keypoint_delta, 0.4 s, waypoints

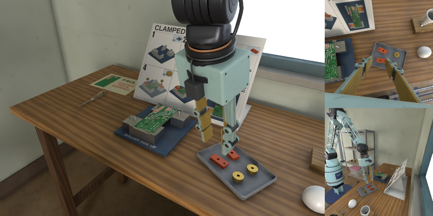R 141 357 452, 22 96 16, 63 -1 -77, 53. Camera 440, 1 51 86, 100 -1 0

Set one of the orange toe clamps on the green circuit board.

R505528485508496511511498503
